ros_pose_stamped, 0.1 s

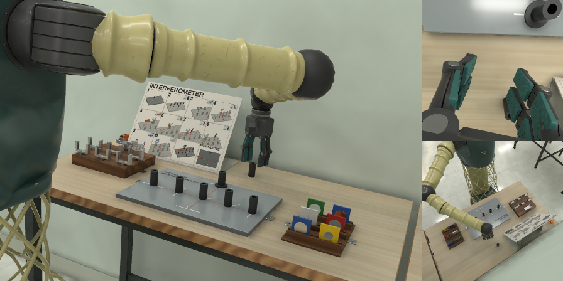R 840 -291 94, -2 0 -100, 18 98 0, 55. Base. Camera -590 -910 590, 84 47 -28, 51 -86 9
pose: {position: {x: 0.8397, y: -0.2914, z: 0.0937}, orientation: {x: -0.092, y: -0.996, z: -0.001, w: 0.008}}
gripper: {position: 0.0555}
base: {forward: 0.0000, left: 0.0000, turn_left: 0.000}

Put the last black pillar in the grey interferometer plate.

pose: {position: {x: 0.8826, y: -0.2702, z: 0.0911}, orientation: {x: 0.100, y: -0.995, z: 0.002, w: -0.002}}
